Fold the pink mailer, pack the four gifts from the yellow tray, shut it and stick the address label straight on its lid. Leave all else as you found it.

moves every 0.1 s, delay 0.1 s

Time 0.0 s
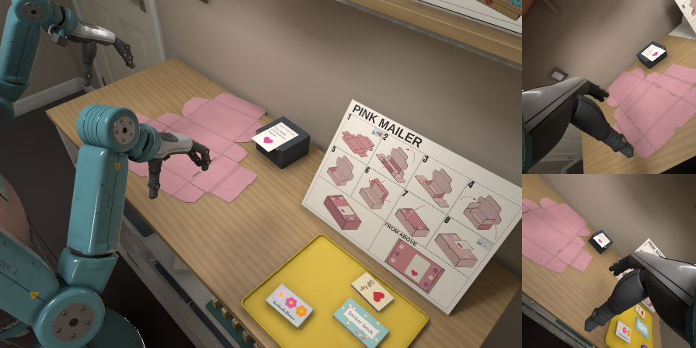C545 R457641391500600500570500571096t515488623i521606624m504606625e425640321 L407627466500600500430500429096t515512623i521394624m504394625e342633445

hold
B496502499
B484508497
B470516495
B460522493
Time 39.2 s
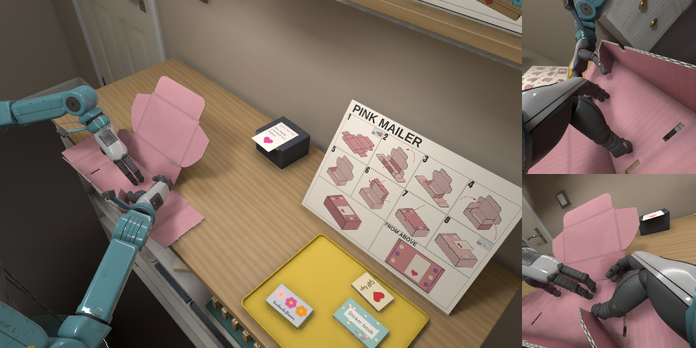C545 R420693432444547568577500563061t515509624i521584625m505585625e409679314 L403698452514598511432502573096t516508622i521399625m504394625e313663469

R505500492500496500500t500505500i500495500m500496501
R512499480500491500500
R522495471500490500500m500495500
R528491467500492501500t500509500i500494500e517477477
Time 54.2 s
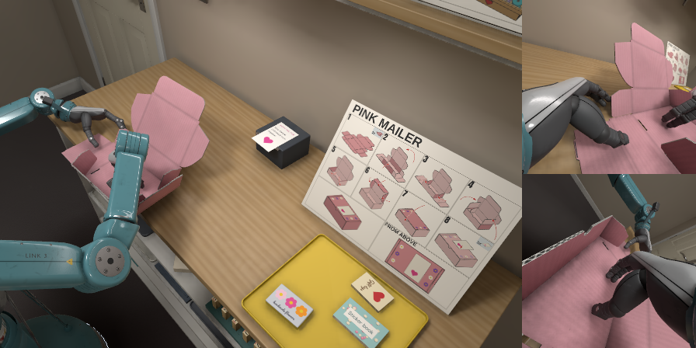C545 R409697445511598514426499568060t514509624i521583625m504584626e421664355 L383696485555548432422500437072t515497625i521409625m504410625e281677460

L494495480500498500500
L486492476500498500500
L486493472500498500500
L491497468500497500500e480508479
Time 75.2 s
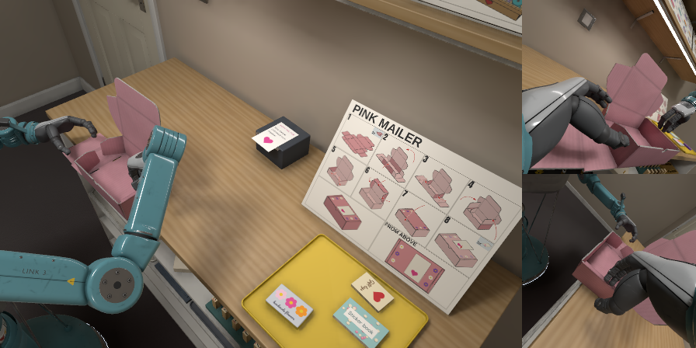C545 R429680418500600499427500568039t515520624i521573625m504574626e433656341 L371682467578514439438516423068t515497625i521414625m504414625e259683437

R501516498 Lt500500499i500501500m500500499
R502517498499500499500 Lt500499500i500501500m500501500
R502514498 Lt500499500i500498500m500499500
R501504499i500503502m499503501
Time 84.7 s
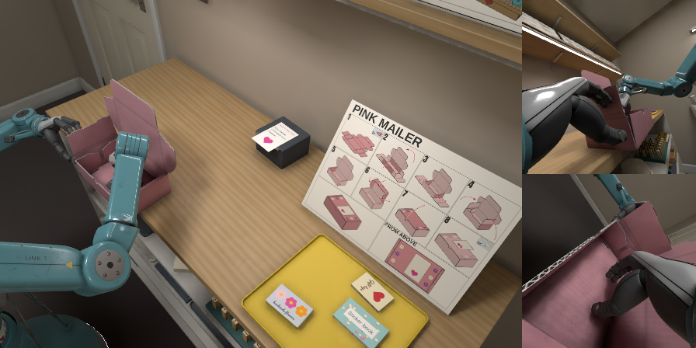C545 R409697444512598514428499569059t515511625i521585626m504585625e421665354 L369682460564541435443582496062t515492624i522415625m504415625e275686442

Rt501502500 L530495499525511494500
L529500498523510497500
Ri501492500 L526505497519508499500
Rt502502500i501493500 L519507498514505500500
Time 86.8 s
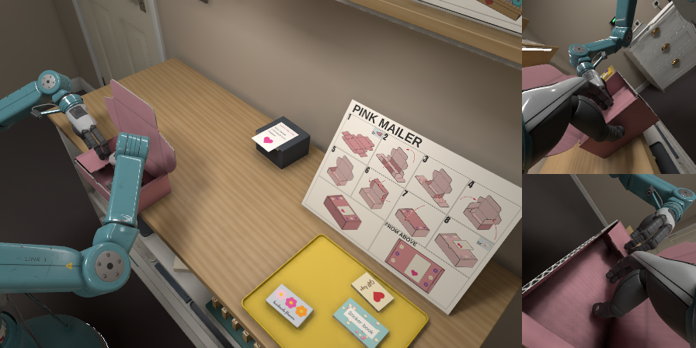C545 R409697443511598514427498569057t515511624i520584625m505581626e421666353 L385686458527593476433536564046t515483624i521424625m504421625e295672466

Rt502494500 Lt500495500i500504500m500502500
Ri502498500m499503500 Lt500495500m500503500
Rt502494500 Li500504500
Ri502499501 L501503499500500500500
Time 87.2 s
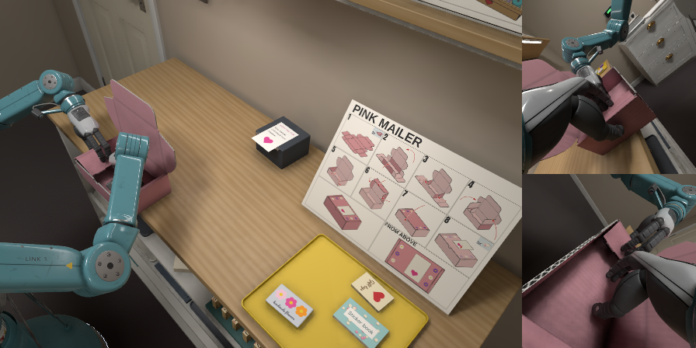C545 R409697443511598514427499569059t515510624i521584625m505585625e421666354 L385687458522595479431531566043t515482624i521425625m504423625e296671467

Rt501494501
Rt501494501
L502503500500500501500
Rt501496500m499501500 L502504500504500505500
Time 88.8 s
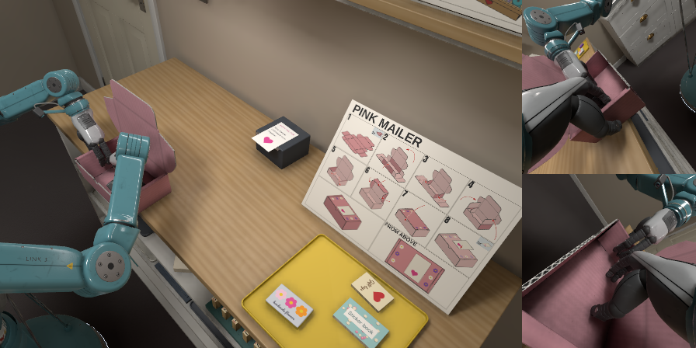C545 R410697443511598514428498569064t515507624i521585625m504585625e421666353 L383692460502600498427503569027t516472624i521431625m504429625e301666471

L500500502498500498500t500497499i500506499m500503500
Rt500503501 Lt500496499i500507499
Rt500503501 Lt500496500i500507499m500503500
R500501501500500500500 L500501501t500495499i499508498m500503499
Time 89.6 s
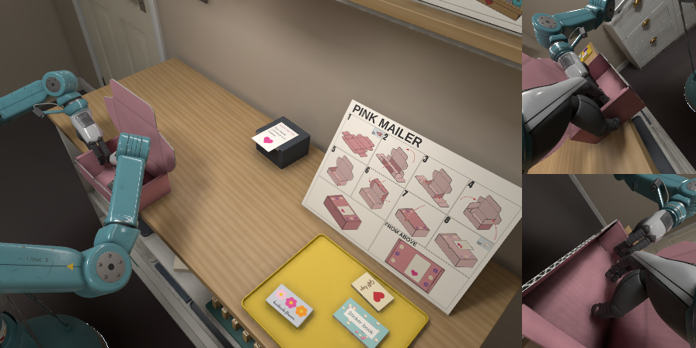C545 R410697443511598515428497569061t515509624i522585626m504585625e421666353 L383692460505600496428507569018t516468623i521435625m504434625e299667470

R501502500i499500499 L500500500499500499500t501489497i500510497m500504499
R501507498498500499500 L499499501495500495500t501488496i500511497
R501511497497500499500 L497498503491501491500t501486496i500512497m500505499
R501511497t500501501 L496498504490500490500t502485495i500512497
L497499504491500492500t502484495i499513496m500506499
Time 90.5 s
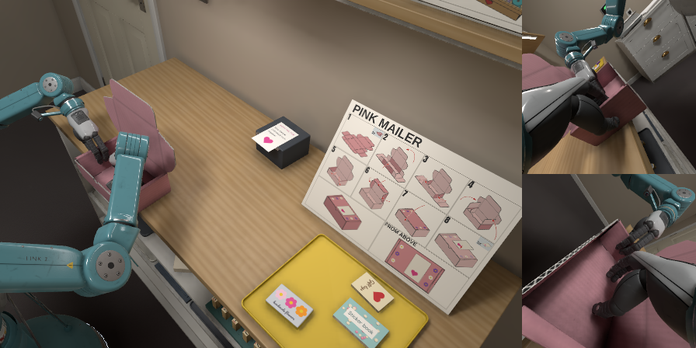C545 R410697443512598514428499569060t514511625i520585625m504585625e421665354 L382692460520596481430527566015t515465623i521435626m504434626e293671468

Rt502498500
L499499502499500499500t503480492i500519493m501510496
Ri502498500
R502511498498500499500t503498500 L499499502498500498500t504478491i499521492
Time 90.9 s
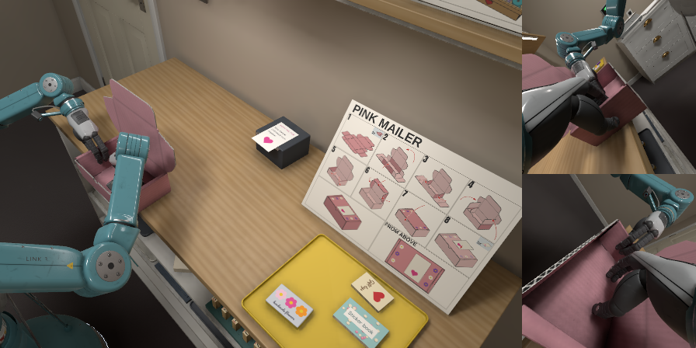C545 R410697443511598514427499569060t514510625i520585625m504585625e421665353 L382692460521596480431528566015t515465623i521435626m504435625e293671468

L499499502498500498500
Rt502498500 L499499502498500498500t503477490i499522492m500511496
Rt502498500
L500499502499500499500t504476489i500523491m500512495
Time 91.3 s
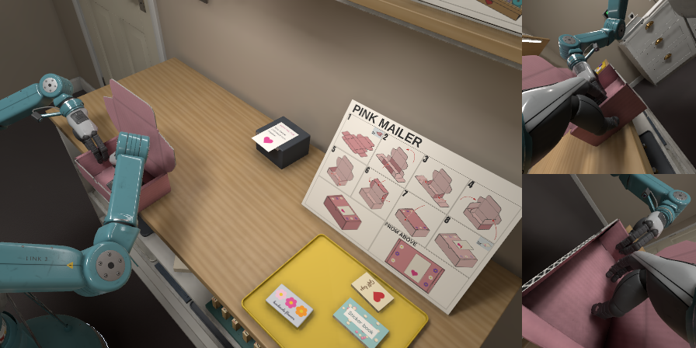C545 R410697443512598514427499569061t515510624i521585625m504585625e421665354 L382692460523595478431532565014t515464623i521435626m504434626e293671467

Rt502497500i501498501
Lt504474488i498524490
hold
Lt504473487
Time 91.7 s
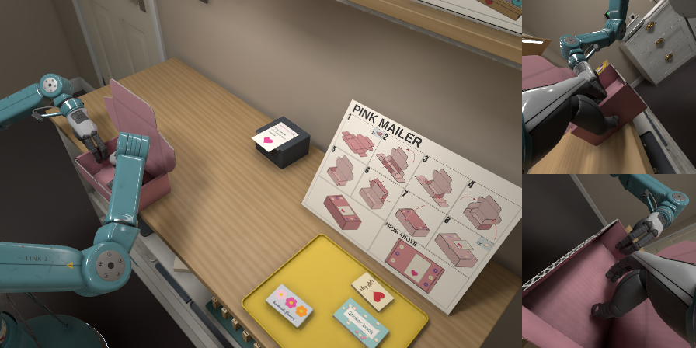C545 R410697443511598514427498569061t515509624i521584625m504585625e421665354 L382692461523595478431532565009t516463622i523439625m504438624e292672467

Lt504471486i496521491m500509496
Ri501500500 Lt504473487m500508497
hold
L501498501
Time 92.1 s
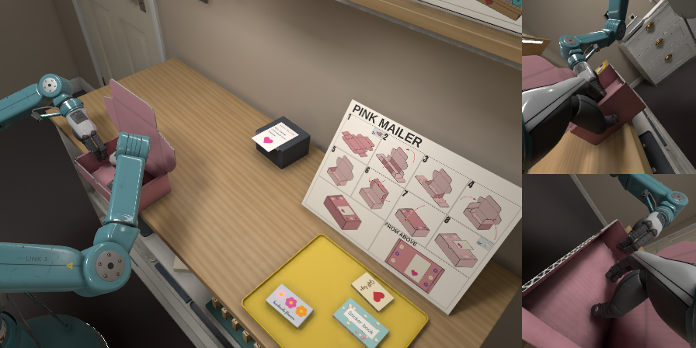C545 R410697443511598514427498569061t515509624i521584625m504585625e421666353 L382692461523595478431532565004t515461622i518443624m504441623e292672467

L501498501499500499500
L501498501499500498500
Ri501500501 L501498501498500498500
L501498502497499498500
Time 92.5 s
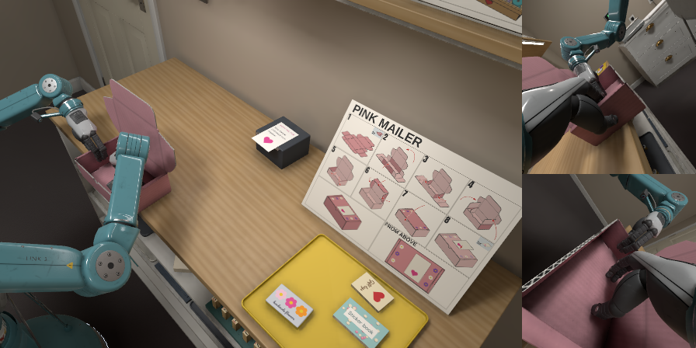C545 R410697443511598514427498569061t515509624i521584625m504585625e421665354 L382692461524594477432534565004t515461622i517442624m504441624e292672467

L501498502497499497500
Ri501501500 L501498501498500497500
hold
L501498501499500499500
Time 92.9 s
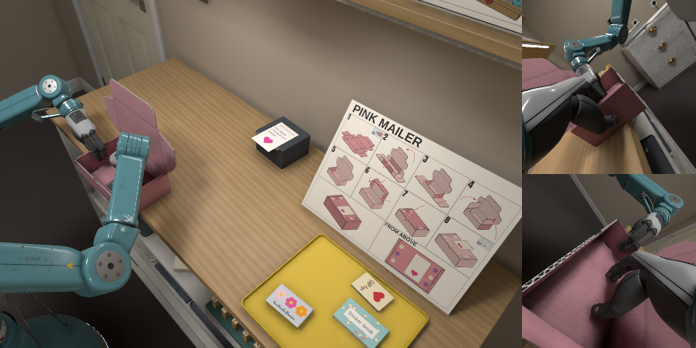C545 R410697443511598514427498569061t515509624i521584626m504585625e421666353 L382692461527593474433538564004t515461622i517442624m504441624e291673466

hold
hold
R501496497t502495501i501504501m500503500
R501481497t502489500i501510500m500508500
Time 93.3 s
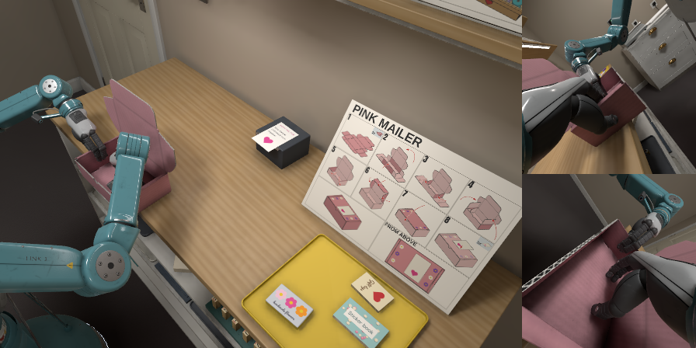C545 R410697443511598514427499569062t516508624i521585625m504585625e421665354 L382692461528592473433538564004t515461622i517442624m504441624e291673466

R500462499t500492500i501511500
R500452499t499496500i499505500 Lt504474487i503521491m501509496
R501452499t498500500i499500500
R503458496500501500500 L499501502
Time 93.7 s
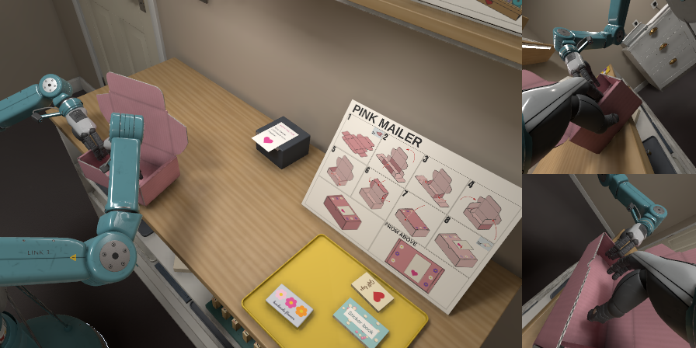C545 R410681442512598512428500569080t516499625i522595626m504593625e425660356 L382691461528592473433539564003t518460622i520441625m504443623e291672466

R509469488500504501500 L496501509t501474487i498520491
R517480479499506501500t500501500 L492500518i496518492m500510495
R527488468499509502500 L489500522500501500500
R534493458500512502500 L489500524
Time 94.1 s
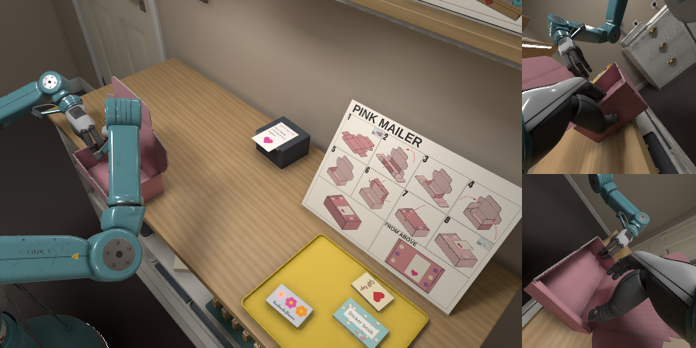C545 R415669436512599511432500573078t515500625i521593626m504593625e429655354 L380691466528592473434539564004t516460622i522442625m505440625e291671467

R538494452500514502500 L489500524500502500500i500520491m500511494
R539494450499514502500 L489500524
R540494450499514502500 L489500524
R540493451499514502500 L489500524500501500500
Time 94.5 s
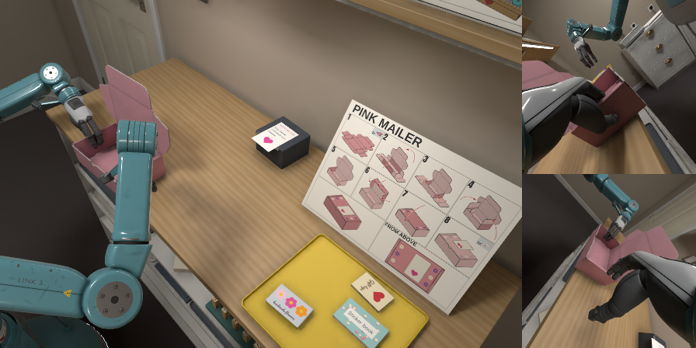C545 R430666418511599509446498584077t515501625i521593626m504593625e434655334 L376691475527592472435539565003t516460622i521442625m504442624e290668471

R540493451499514502500 L489500523
R540494450499514502500 L490500523500501500500
R539494450499514502500 L490500523500501500500
R539493451499514502500 L491499520500501500500
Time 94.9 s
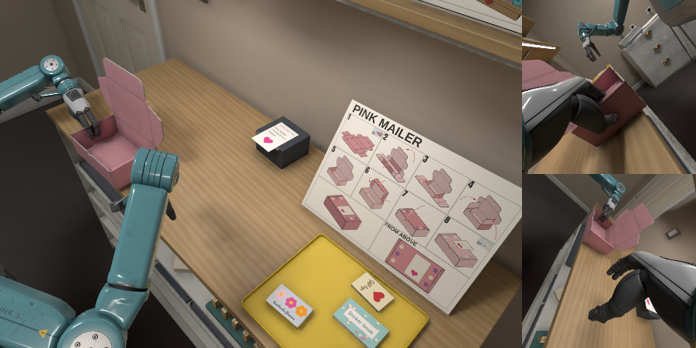C545 R447663396510599507465497594077t515501625i521593626m504593625e435651313 L371691485527592472436539566003t516460622i522442625m504441624e291665474

R540493451499514502500e493486464 L494500512500501500500
R540493450499515502500
R540494450499515502500
R540493450499514502500
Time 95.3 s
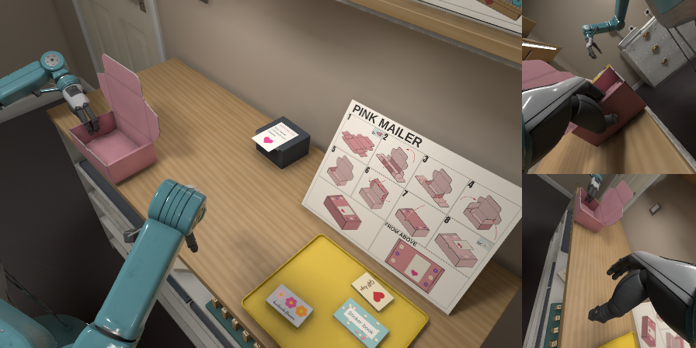C545 R466660372507600504489497599077t515501625i521593626m504593625e432644296 L368691491527592472437539567003t516460622i522442625m504441624e292662476

R539493451499514502500 L500500500
R539493451499514502500
R540493450499514501500
R540493450499514501500
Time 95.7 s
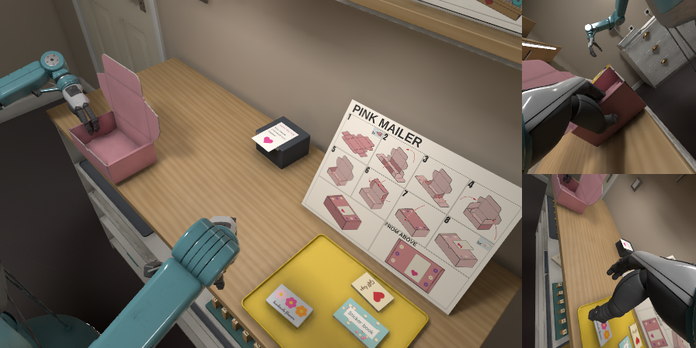C545 R483657351505600502510497599077t515501625i521593626m504593625e429638287 L368691491526592472437539567003t516460622i522442625m504441624e292662476

R540494451498515502500
R539494451498515502500
R538494453499514502500
R536494455499513501500
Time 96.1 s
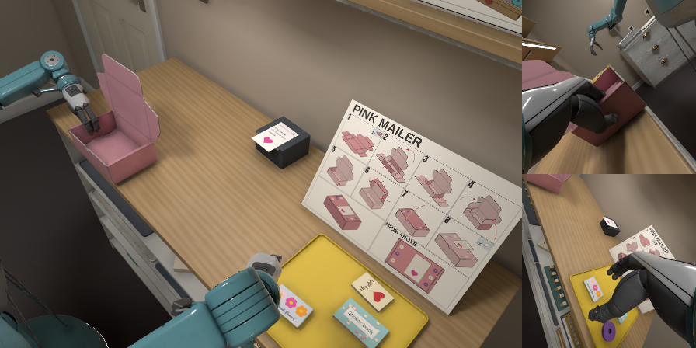C545 R500654329502600501531499595077t515501625i521593626m504593625e430631286 L368691491526592472437539567003t516460622i522442625m504441624e292662476

R530495463499510501500 Lt502475488m501511494
R523497473498508501500
R513498486
R505499495
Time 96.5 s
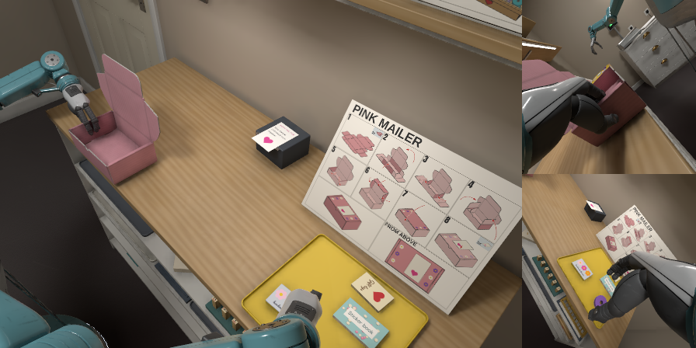C545 R511652315500600501544500590077t515501625i521593626m504593625e436625294 L368691491526592472437539567003t516460622i522442625m504441624e292662476

hold
hold
hold
hold
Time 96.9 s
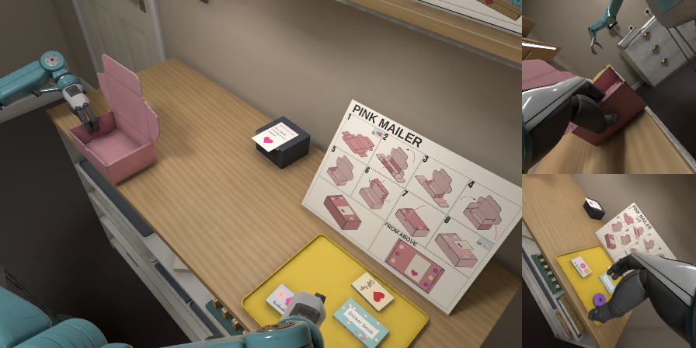C545 R512652314500600499544501590077t515501625i521593626m504593625e437624295 L368691491526592472437539567003t516460622i522442625m504441624e292662476

hold
R500499500 L500499499
hold
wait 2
B502498500
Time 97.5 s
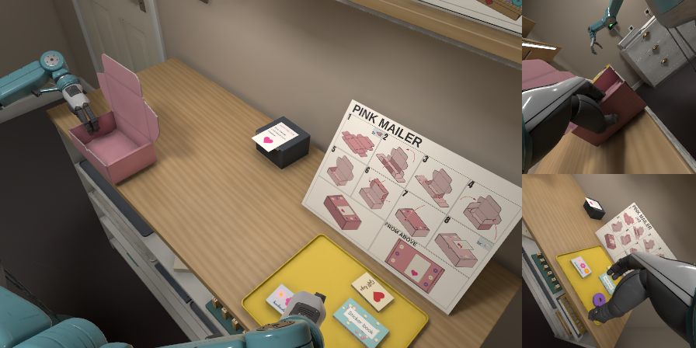C545 R512651314500600499544501590077t515501625i521593626m504593625e437624295 L368691491526592472437539567003t516460622i522442625m504441624e292662476

B511493500
B523484499
B534476499
B541471499
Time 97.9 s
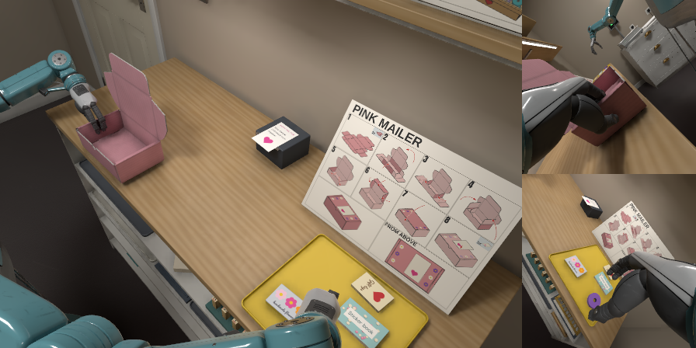C545 R519651315500600499544500590077t515501625i521593626m504593625e443624296 L376691492527592472437539567003t516460622i522442625m504441624e298662477

B543470500
Lm501512493 B538472500
L499500500 B529479499
B517488499
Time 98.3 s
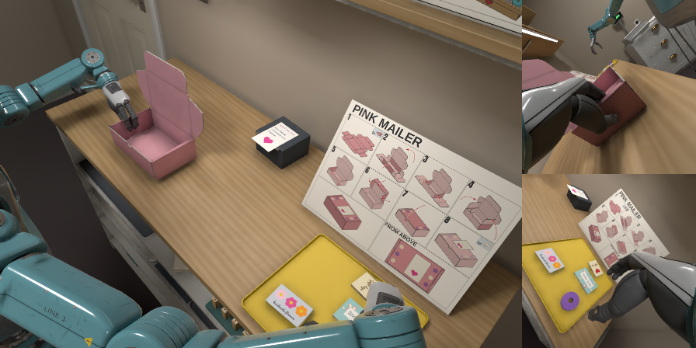C545 R542652318500600499544501590077t515501625i521593626m504593625e465624299 L399691495526592472437539567003t516460622i522442625m504442624e320662480

hold
hold
L499499500500500499500
L501500500
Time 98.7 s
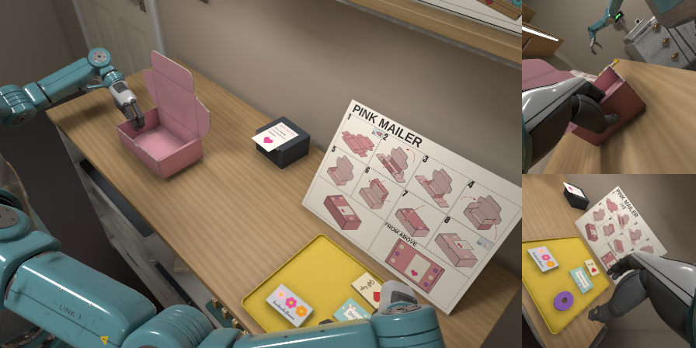C545 R544651318500600499544501590077t515501625i521593626m504593625e470624299 L402691495526592472437539567003t517460622i522442625m505442624e326662481

hold
hold
hold
hold
R501508507500503500500m500498500 L500501500t501479491i498516493m500510494
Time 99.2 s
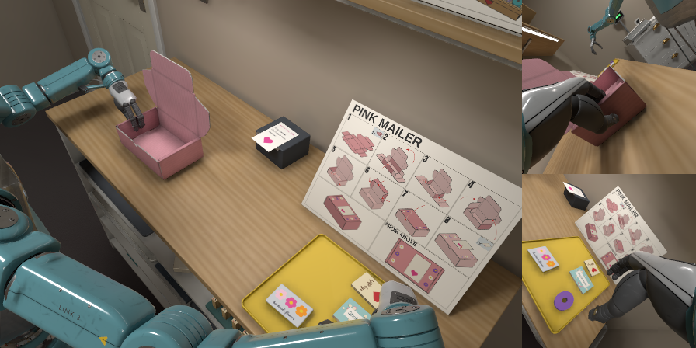C545 R544651318500600499544501590077t515501625i521593626m504593625e470624299 L402691495527592472437539567003t517460622i522442625m505442624e325662481

R501517516500506500500t500504500i500496500m500495500 L500502500t500491497i499507498m500504498
R502527523500509500500 Lt500501500i500499500m500499500
R502533529501511500500i500496500 L500498500i500499500m500499500
R502535532501512500500t500502500i500499500 L500486500t500501500i500498500m500499500
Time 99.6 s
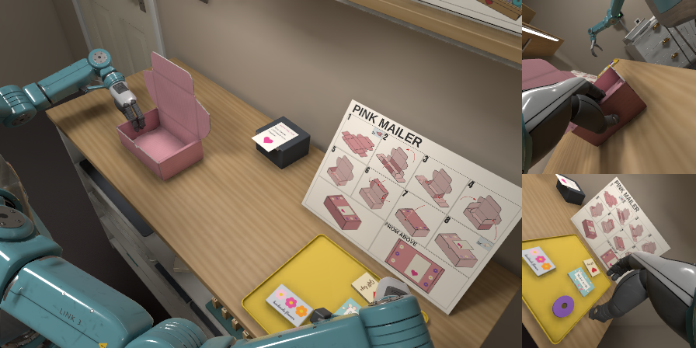C545 R545658324500600499552501586071t515503625i521590626m504589625e468629297 L402692495527592472437539567006t516462623i522441625m505440624e325663480

R502535532501512500500t500511500i500493500m500496500 L500474500t500502500i500498500m500498500
R502535531501512499500t500501500i500500499m500499500 L500468500t500505500i500496500m500496500
R502533529500512499500t500508500i500494500m500497500 L499470500501500502500t499513501i500489500m500488500
R502527524500509500500t500496500i500502500m500502500 L497480502506499506500t499518501i499485499m500488501
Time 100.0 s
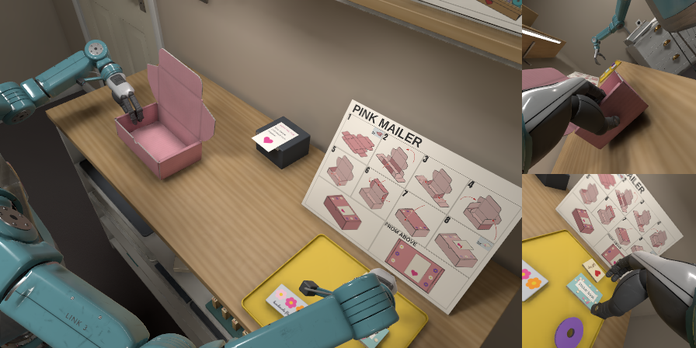C545 R546673338500600500566500575061t515510625i521585625m504586625e465638297 L402683495527592472437539567013t517465623i522438626m505438624e325660482

R501519517500506500500 L496491504511499510500t499513501i499490500m500492501
R501509509i500503500 L494496505514498514500t499506501i499497500
L493498506515498515500
L495501505513498513500
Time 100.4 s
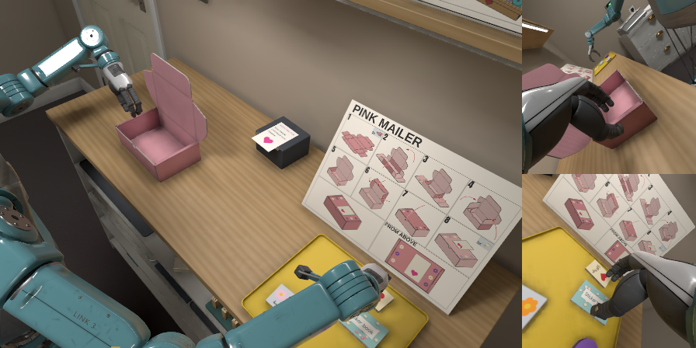C545 R546682345500600499573501568066t515507625i521587626m504587625e465643300 L400677497514598486432520570040t515481624i522425625m505427625e324656485

L497505503509499509500
L498510501
L499513501501500501500
R500500500500501500500 L499514501
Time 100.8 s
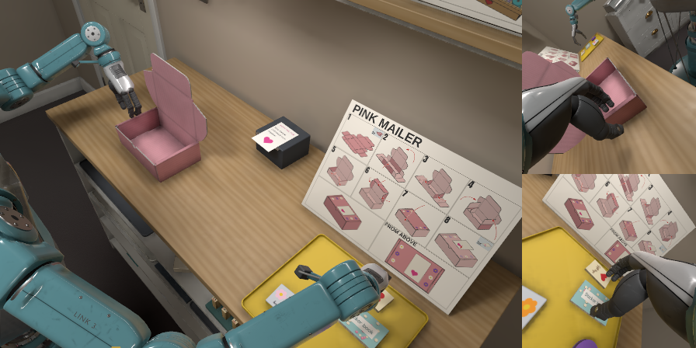C545 R547682345500600499573500568066t515506625i521587625m504588625e465643300 L398679499500600500429501570039t515480625i521426625m505427625e325653487

L499515501m499499501
R500501501500500500500 L498514501m499497502
L498513502
R500500501 Lm499493505
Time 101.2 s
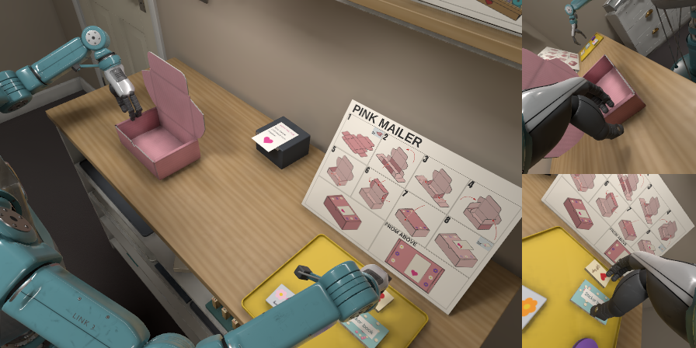C545 R546682345500600500574500568066t515506625i521587625m504588625e465643300 L398681499502600500429502571036t515480625i521426625m504432622e324654486

Lm499492505
Lm499490506
L499509501m499488507
L499500501m499487507
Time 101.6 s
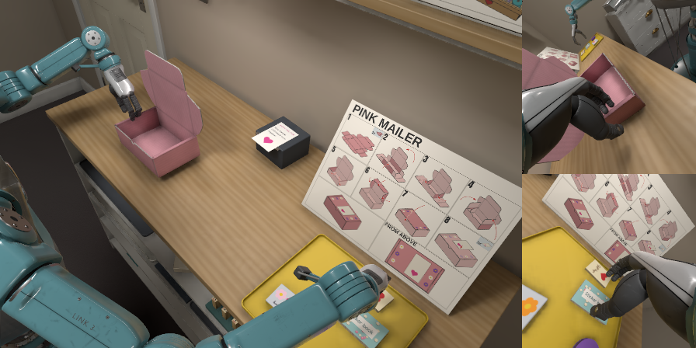C545 R546682345500600500574500568066t515506625i521587625m504588625e465643300 L398682499502600500429502571036t515480625i521426625m504433621e324654486

L499491500m499485507
L497485499501499502500m499489505
L493479497501497501500m500496501
L483481495500494500500m501506498
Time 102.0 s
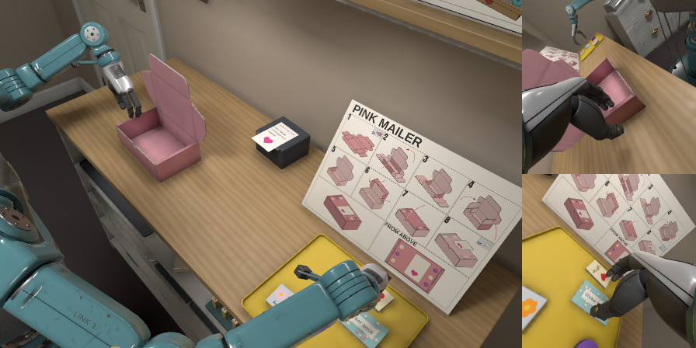C545 R546682345500600500574500568066t515506625i521587625m504588625e465643300 L397678499500600500429500570043t515480625i521426625m503418629e324653487

L472486492499492500500m501508497
L462486490499489500500m500506497
L457484488500487500500m500503498
L455484488500486500500
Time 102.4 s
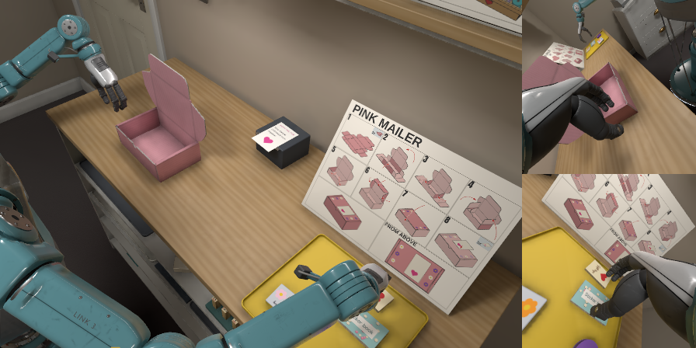C545 R546682345500600500574500568066t515506625i521587625m504588625e465643300 L386670496500600500421500561040t515480625i521426625m504425626e311652487

L456486489499487500500
L465489491499490500500
L475492493499493500500
L487495496499496501500
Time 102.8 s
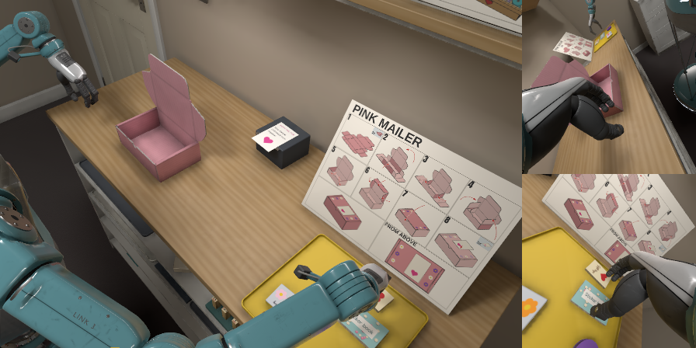C545 R546682345500600500574500568066t515506625i521587625m504588625e465643300 L368664491501600501411500545039t515480625i521426625m504426625e288647482

hold
hold
L500501501500500500500
hold
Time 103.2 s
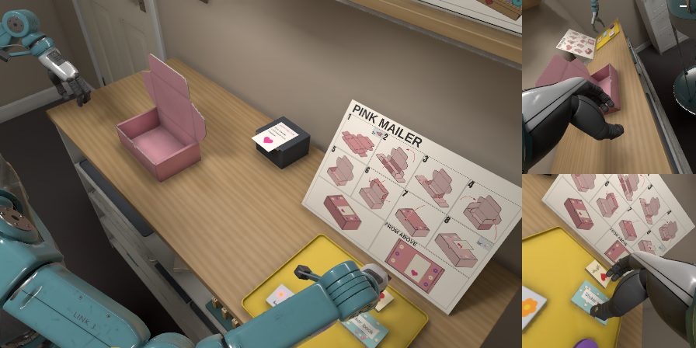C545 R546682345500600500574500568066t515506625i521587625m504588625e465643300 L365663490500600500409500542039t515480625i521426625m504426625e284645481

hold
R504511496t500501500i500498500m500498500
R507522492t500504500i500497500
R506527492t500501500i500499500
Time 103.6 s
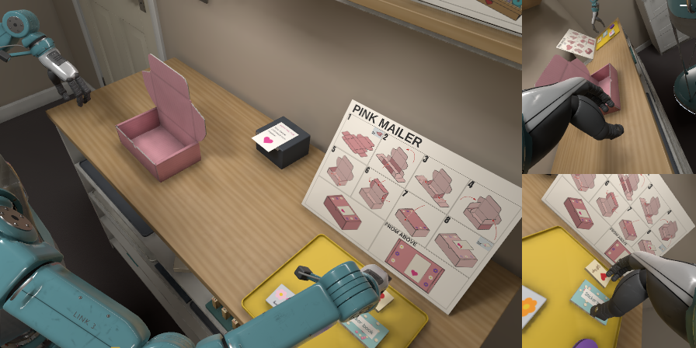C545 R547683344500600500574500568066t515506625i521587625m504587625e465643300 L365663490500600500409500542039t515480625i521426625m504426625e284645481

R504526495t500505500i500496500m500498500
R502522497t500499500i500501500m500499500
R500518499i500501500m500501500
R500511500m500501500
